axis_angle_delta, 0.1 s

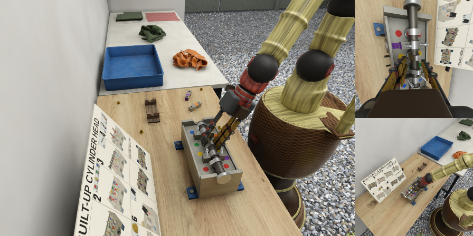R 502 198 128, 46 6 -89, 89 1 46, 43. Base. Camera 722 709 659, -15 -76 -63, -98 18 1

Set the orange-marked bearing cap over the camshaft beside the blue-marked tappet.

position: 0.0 0.0 0.7
base: 0.0 0.0 0.0
